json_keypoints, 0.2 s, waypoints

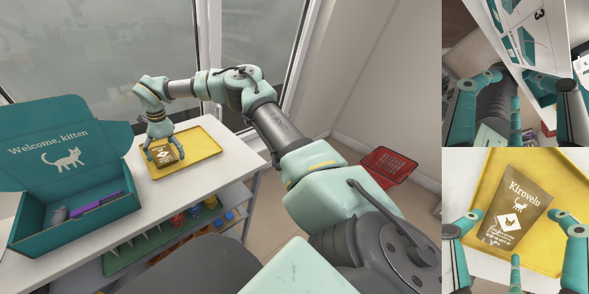R 607 -164 850, 0 -1 -100, -3 -100 1, 118, tips 0 -67 147, 58 34 147, -58 33 146. L 491 349 1112, 0 0 -100, 100 -6 0, 52, tips 0 34 147, 30 -17 147, -30 -17 147. Base. Camera 95 -49 1287, 61 -45 -65, -59 -81 0
{"right": {"points": [607.2, -163.4, 970.3, 609.5, -95.4, 849.7, 605.1, -233.4, 850.9], "thumb": [0.0, -66.9, 146.6], "index": [58.3, 33.8, 146.8], "middle": [-57.9, 33.5, 146.4]}, "left": {"points": [490.7, 349.3, 1231.9, 526.8, 347.2, 1111.9, 454.7, 351.5, 1111.9], "thumb": [0.0, 34.2, 146.8], "index": [29.5, -17.0, 146.9], "middle": [-29.5, -17.0, 146.9]}, "base": [0.0, 0.0, 0.000]}

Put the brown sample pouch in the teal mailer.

{"right": {"points": [606.8, -163.1, 955.1, 609.4, -94.9, 834.5, 605.0, -233.2, 835.7], "thumb": [0.0, -67.1, 146.6], "index": [58.2, 34.0, 146.4], "middle": [-58.1, 33.7, 146.4]}, "left": {"points": [490.3, 349.5, 1232.0, 526.6, 347.4, 1112.0, 454.1, 351.8, 1112.0], "thumb": [0.0, 34.4, 146.9], "index": [29.8, -17.2, 147.0], "middle": [-29.8, -17.2, 147.0]}, "base": [-0.1, -0.1, 0.000]}
